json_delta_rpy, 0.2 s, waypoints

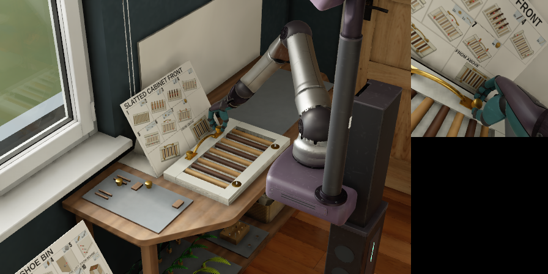R 595 -281 59, 0 0 -100, 100 -6 0, 18, tips 15 28 124, 24 61 125, 6 62 125, -10 40 61, -21 40 54. Base. Camera -540 1453 1382, 47 -69 -55, -83 -56 -1

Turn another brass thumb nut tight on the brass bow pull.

{"arm": {"position": {"x": 0.3, "y": 0.1, "z": 0.2}, "rotation": {"roll": -0.3, "pitch": -0.3, "yaw": -32.0}, "grip": 0.04, "thumb": {"thumb_x": 1.0, "thumb_y": 11.0, "thumb_z": -2.0}, "index": {"index_x": -1.0, "index_y": -4.0, "index_z": -1.0}, "middle": {"middle_x": -0.2, "middle_y": -5.5, "middle_z": -1.9}, "ring": {"ring_x": 0.0, "ring_y": 0.0, "ring_z": -2.4}, "little": {"little_x": 0.0, "little_y": -0.1, "little_z": -1.6}}, "base": {"forward": 0.0, "left": -0.1, "turn_left": 0.0}}
